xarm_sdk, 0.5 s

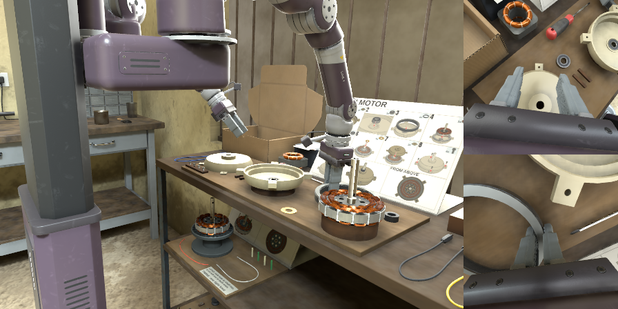R 537 -125 36, 3 6 -100, 35 94 7, 14. L 491 246 139, 39 -51 -76, -79 -61 1, 53. Base. Camera -242 -705 352, 57 78 -24, 81 -59 1
right.set_servo_cartesian([536.7, -124.6, 35.5, 176.1, 0.3, 159.7])
right.set_gripper_position(124)
left.set_servo_cartesian([491.0, 245.8, 139.3, 179.5, -40.1, -52.2])
left.set_gripper_position(484)
base.move(0.0, 0.0, 0.0)

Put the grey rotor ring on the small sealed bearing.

right.set_servo_cartesian([526.1, -147.4, 106.9, 150.7, 0.3, 159.7])
right.set_gripper_position(3)
left.set_servo_cartesian([490.7, 245.5, 139.6, 179.6, -40.1, -52.2])
base.move(0.1, 0.2, 0.0)
